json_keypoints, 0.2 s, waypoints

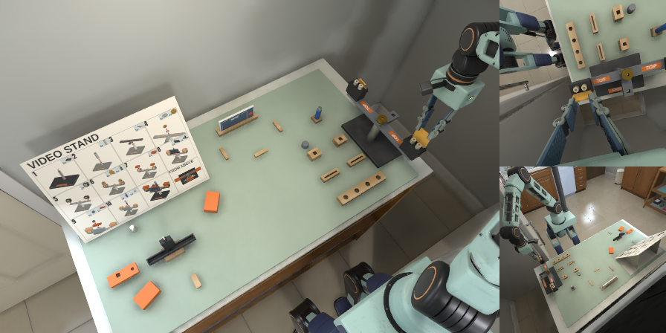R 356 -341 233, -11 2 -99, 99 -3 -11, 29. Base. Camera 169 357 987, 40 -25 -88, -52 -85 0
{"arm": {"points": [369.1, -344.2, 351.9, 331.5, -340.6, 235.4, 379.8, -342.3, 229.9]}, "base": [0.0, 0.0, 0.000]}

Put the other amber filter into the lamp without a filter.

{"arm": {"points": [362.2, -344.5, 350.7, 344.0, -341.0, 231.7, 363.9, -341.6, 230.3]}, "base": [-0.1, 0.0, 0.000]}
